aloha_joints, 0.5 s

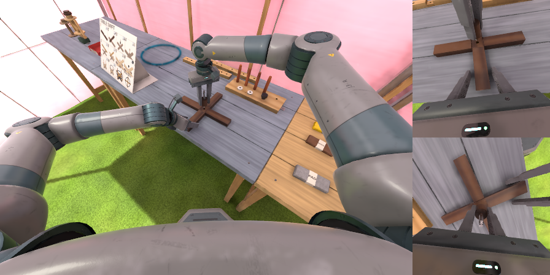R joints 91 11 -100 73 -86 80 -139, 692 -15 72, 1 0 -100, -34 94 0, 33. L joints 63 39 -84 123 -143 64 50, 599 57 24, 51 -39 -77, -62 -79 0, 63. Torso joints 669. Base. Camera 128 -2 582, 56 -2 -83, -4 -100 0
[1.104, 0.689, -1.467, 2.139, -2.503, 1.112, 0.881, 0.49, 1.591, 0.198, -1.753, 1.272, -1.505, 1.398, -2.419, 0.25, 0.669, 0.000, 0.000, 0.000]

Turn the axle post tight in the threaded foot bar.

[1.100, 0.687, -1.467, 2.136, -2.508, 1.109, 0.880, 0.49, 1.564, 0.198, -1.764, 1.271, -1.525, 1.374, -2.417, 0.18, 0.669, 0.000, 0.000, 0.000]
